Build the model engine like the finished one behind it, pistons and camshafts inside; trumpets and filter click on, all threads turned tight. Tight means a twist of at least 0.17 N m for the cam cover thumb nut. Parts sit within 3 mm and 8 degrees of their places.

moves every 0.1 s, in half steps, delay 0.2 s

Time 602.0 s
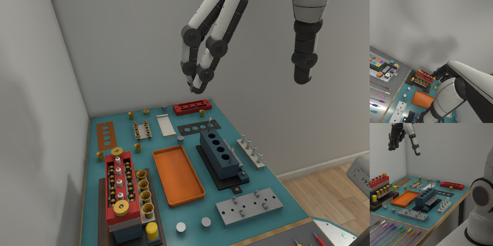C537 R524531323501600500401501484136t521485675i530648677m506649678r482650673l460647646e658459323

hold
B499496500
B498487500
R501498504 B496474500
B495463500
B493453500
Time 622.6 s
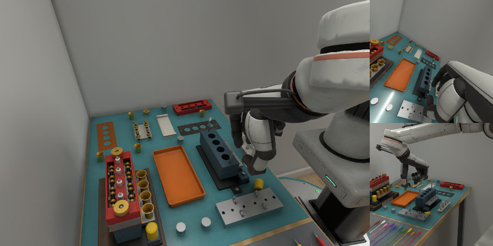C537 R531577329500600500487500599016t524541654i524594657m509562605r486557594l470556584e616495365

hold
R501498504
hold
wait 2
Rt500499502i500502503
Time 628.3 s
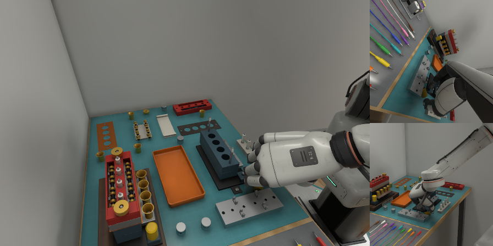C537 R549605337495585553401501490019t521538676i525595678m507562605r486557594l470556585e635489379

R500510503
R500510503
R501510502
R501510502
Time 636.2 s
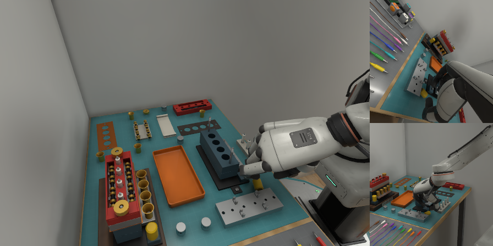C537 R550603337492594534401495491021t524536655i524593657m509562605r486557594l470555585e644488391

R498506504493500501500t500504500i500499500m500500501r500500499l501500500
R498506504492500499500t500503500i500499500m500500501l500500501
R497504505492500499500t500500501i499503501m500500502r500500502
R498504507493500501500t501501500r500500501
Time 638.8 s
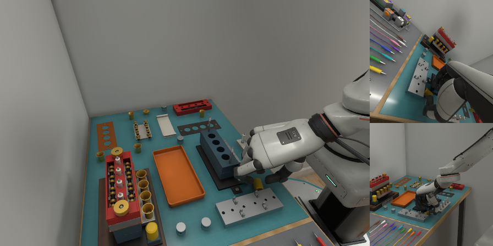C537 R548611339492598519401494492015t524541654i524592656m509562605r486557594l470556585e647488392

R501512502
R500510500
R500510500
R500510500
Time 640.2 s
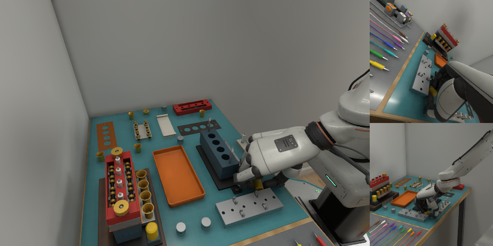C537 R548615339492598519401494492009t525544654i525588657m509562605r486557594l470556585e644488390

Rt500499500i500499499
Rt501503498i501496497m500500498r500500498l501500498
Rt501507497i501492496m500500495r500500496l501500496
Rt501509496i501491496r500500496
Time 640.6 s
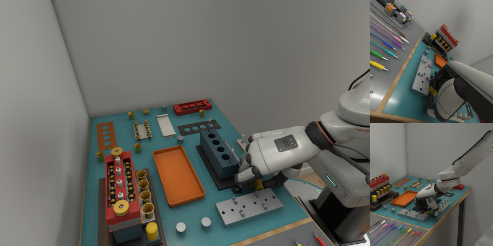C537 R548615339492598519401494492007t524545655i525585657m509562605r486557594l470556585e644488390

Rt501510497i501491497m500500495r500500496l501501496
Rt501507498i501494498m500500496r500500496l501501496
Rt501504499i501497499m500500496r500501496
R501494502m500500496r500501496l500501497
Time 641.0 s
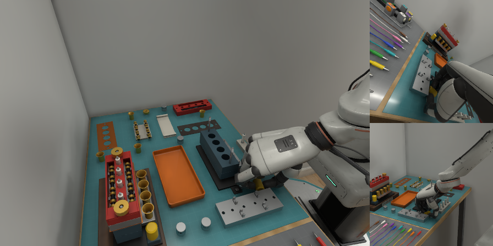C537 R548615339492598519401494492005t524546654i525584656m509562599r486557589l470556580e644488390

R501490502m500500496r500501496l500501497
R500486500m500500496r500501496l500501497
R500482500m500501496r499501497l500501497
R501478502
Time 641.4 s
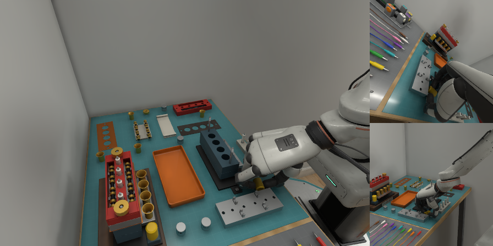C537 R548614339492598519401494492006t525546654i526584656m509562593r486558583l470558575e645488391

R500476503m500502498r499502498l500501498
R500484503
hold
Rr500502499
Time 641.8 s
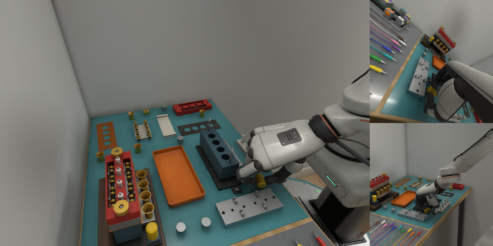C537 R548609339492598518401493492007t525546654i526584656m509564589r486559580l469559572e647488393

hold
R500498500
hold
R504490499500504500500
R515470496500512500500
R523450497500526500500i500495498
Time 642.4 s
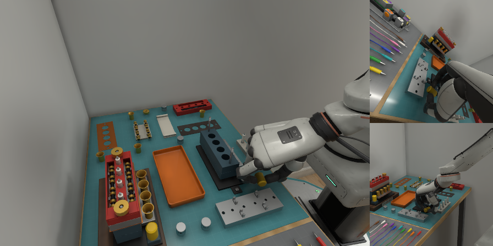C537 R548609339492598519401494492007t525546654i526584656m509564589r486561579l469559572e648488393

R530442502499544498500t501506498i501494498
R532444510500556497500t501507497i501493497
R528450521502560496500t501508497i501492497
R518462532502560496500t501509496i501492496
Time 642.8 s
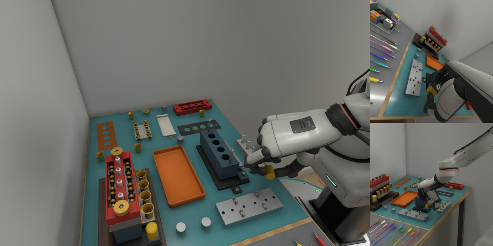C537 R554598339496598519402493517007t525546654i526584657m509564589r486561579l469559572e648489396

R509470539503560497500t501510496i502491496
R503476544503560497500
R498484545503560497500
R495488548503560497500
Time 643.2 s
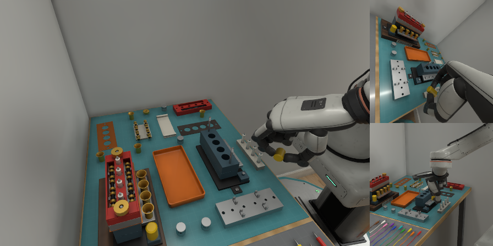C537 R558590346506598518420494559006t525547654i526584656m509564589r486561579l469559572e645488391

R492492548503560497500
R491496549502560496500
R490500547502560496500
R488504549503562497500
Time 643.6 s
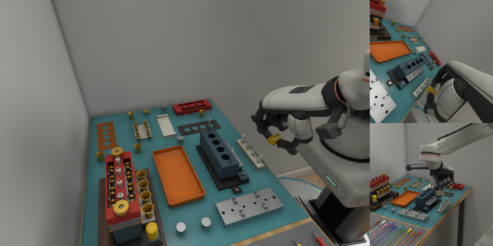C537 R558588355514598514454494588006t525547654i526584656m509564589r486561579l469559572e638488384

R487506547503562497500
R486508545503558497500
R486512545502558499500
R486514545502560499500
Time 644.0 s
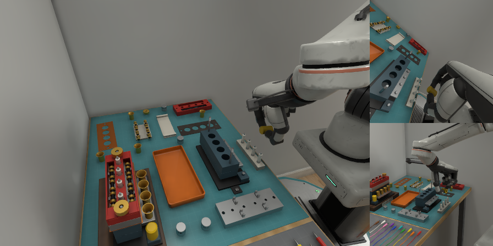C537 R555588364521598506498494600006t525547654i526584656m509564589r486561579l469559572e628490380

R486514545502560499500
R483518542502560499500
R483520542502558499500
R482524541502556499500
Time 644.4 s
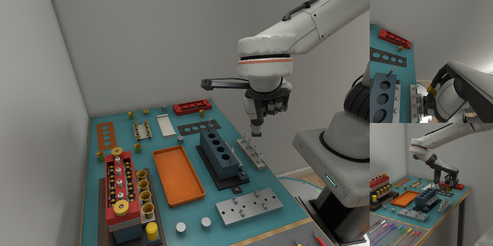C537 R552592373522598496543494590006t525547654i526584656m509564589r486561579l469559572e616493379

R480526542500558500500
R479530541500558500500
R478536539498558501500
R476542537498558501500
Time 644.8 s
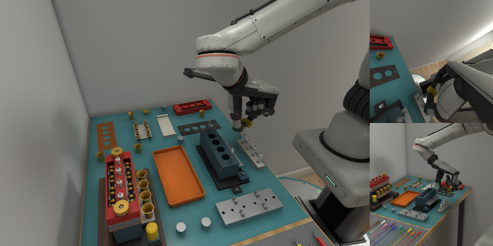C537 R548597382519597488578492562006t525547654i526584656m509564589r486561579l469559572e605497383

R472546536498554501500
R473548530498544501500
R475546523498526501500
R483534514500510503500
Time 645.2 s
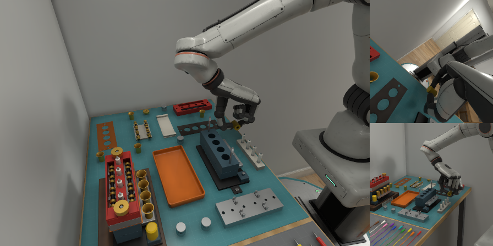C537 R542606388513597481596492528006t525547654i526584656m509564589r486561579l469559572e597501388

R494514505
R500500500
Rt502508497i501492496
Rt502505499i500495498m500500499
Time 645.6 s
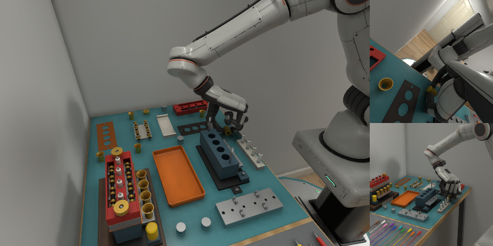C537 R538613391511597480599492515006t525547654i526584656m509564589r486561579l469559572e591505391

Rt502504499i500496499
Rt501504499
R503498497
hold
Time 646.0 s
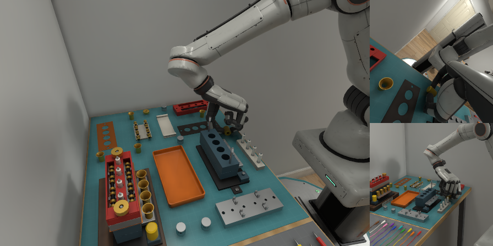C537 R538613391510597480599493516007t526546654i525584657m509564588r486561579l469559572e591505391

hold
hold
R501500502
R501504502
R503508500
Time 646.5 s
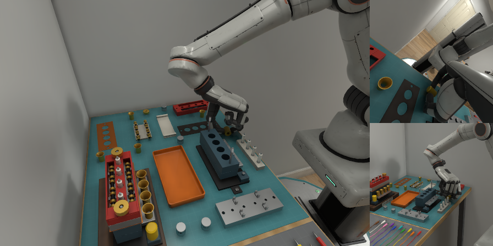C537 R538613391510597480598493516007t526546654i525584657m509564588r486561579l469559572e591504391

R503508500
R503504500
R503498500t500505498i501495497m500500501
Rt500506498i501494497
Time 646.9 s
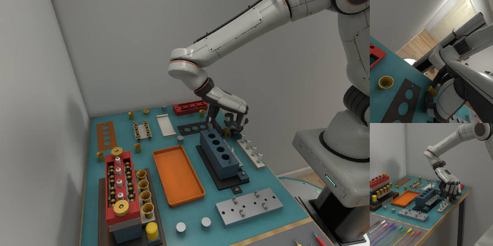C537 R538615391510597480598493516007t526546654i525584657m509564588r486561579l469559572e591505391

hold
hold
hold
hold
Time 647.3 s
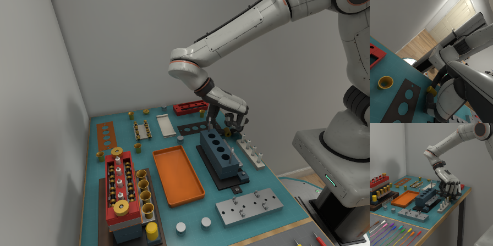C537 R538615391510597480598493516007t525546654i525584657m509564589r486561579l469559572e591505391

Rt501504498i501496498
Rt500501500i500499500
Rt500499500i500501500
Rt500499500i500501500
Rt500498500i500502500
Rt500497500i500502500
